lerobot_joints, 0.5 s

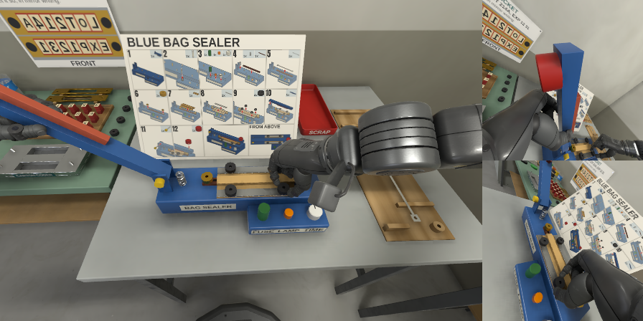R joints 133 54 -116 138 -106 51 -128, 389 -114 87, 0 0 -100, 77 64 0, 11, tips 15 29 124, 15 65 126, 7 45 62, -10 42 56, -22 41 51. L joints 97 97 -83 117 164 -36 11, 432 269 243, -3 -99 -17, -100 3 0, 16, tips 15 -24 124, 15 -66 126, 6 -45 62, -10 -43 55, -22 -41 51. Torso joints 172. Base. Head -4 40. Camera 166 -5 447, 64 -5 -77, -7 -100 1
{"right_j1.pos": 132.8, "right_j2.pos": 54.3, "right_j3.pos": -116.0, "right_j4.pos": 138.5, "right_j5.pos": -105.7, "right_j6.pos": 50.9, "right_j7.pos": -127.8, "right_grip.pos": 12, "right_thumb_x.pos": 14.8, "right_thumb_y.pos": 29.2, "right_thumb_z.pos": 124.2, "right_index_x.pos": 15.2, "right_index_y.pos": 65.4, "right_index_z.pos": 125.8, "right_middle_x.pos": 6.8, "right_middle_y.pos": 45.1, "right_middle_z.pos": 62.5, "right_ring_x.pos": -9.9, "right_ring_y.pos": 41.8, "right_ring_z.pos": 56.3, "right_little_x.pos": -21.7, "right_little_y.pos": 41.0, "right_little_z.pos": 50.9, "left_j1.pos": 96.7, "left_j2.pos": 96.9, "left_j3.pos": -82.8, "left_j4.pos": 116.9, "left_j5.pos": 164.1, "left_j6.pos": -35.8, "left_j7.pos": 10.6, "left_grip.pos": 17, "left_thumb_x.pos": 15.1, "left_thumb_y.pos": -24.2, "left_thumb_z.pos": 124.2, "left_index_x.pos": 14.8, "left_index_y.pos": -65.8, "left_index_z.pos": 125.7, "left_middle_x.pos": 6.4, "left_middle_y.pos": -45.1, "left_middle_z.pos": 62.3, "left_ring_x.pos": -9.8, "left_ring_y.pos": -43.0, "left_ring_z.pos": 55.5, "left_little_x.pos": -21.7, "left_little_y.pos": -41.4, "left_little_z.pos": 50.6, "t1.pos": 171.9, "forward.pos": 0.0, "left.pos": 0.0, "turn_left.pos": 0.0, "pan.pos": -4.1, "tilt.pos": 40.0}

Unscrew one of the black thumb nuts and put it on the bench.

{"right_j1.pos": 132.1, "right_j2.pos": 32.1, "right_j3.pos": -110.8, "right_j4.pos": 138.6, "right_j5.pos": -106.1, "right_j6.pos": 87.5, "right_j7.pos": -57.0, "right_grip.pos": 19, "right_thumb_x.pos": 14.8, "right_thumb_y.pos": 24.1, "right_thumb_z.pos": 124.0, "right_index_x.pos": 15.2, "right_index_y.pos": 70.8, "right_index_z.pos": 125.0, "right_middle_x.pos": 6.3, "right_middle_y.pos": 43.4, "right_middle_z.pos": 70.3, "right_ring_x.pos": -9.9, "right_ring_y.pos": 40.5, "right_ring_z.pos": 60.3, "right_little_x.pos": -21.2, "right_little_y.pos": 39.4, "right_little_z.pos": 55.5, "left_j1.pos": 96.8, "left_j2.pos": 96.9, "left_j3.pos": -82.6, "left_j4.pos": 116.9, "left_j5.pos": 164.0, "left_j6.pos": -35.9, "left_j7.pos": 10.8, "left_grip.pos": 1, "left_thumb_x.pos": 18.4, "left_thumb_y.pos": -39.2, "left_thumb_z.pos": 120.9, "left_index_x.pos": 16.8, "left_index_y.pos": -50.8, "left_index_z.pos": 121.6, "left_middle_x.pos": 6.4, "left_middle_y.pos": -45.2, "left_middle_z.pos": 62.3, "left_ring_x.pos": -9.9, "left_ring_y.pos": -43.2, "left_ring_z.pos": 55.1, "left_little_x.pos": -21.4, "left_little_y.pos": -41.4, "left_little_z.pos": 50.6, "t1.pos": 171.8, "forward.pos": -0.2, "left.pos": 0.0, "turn_left.pos": 0.0, "pan.pos": -4.0, "tilt.pos": 40.0}
